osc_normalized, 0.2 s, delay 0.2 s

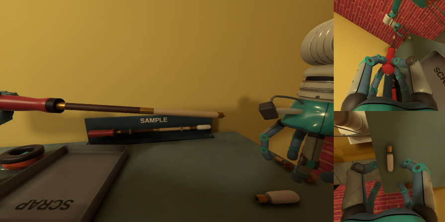R 314 -287 941, 5 2 -100, 62 -79 1, 60, tips 0 -37 123, 37 0 123, 0 37 123, -36 0 123. L 408 256 1059, -1 -100 1, -97 0 -23, 21, tips 0 14 120, 16 0 122, 0 -21 123, -18 0 122. Base. Camera 169 -14 1094, 96 -14 -24, -15 -99 0

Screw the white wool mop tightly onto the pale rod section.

[0.001, 0.000, -0.008, 0.000, 0.000, 0.000, 0.04, 0.000, 0.000, 0.000, 0.000, 0.000, 0.000, 0.000, 0.000, 0.000, 0.000, 0.000, 0.000, 0.001, 0.008, 0.003, 0.010, 0.232, -0.006, 0.90, 0.000, 0.000, 0.000, -0.001, 0.000, -0.007, 0.006, 0.000, -0.013, 0.000, 0.000, 0.000, 0.000, 0.000, 0.000]
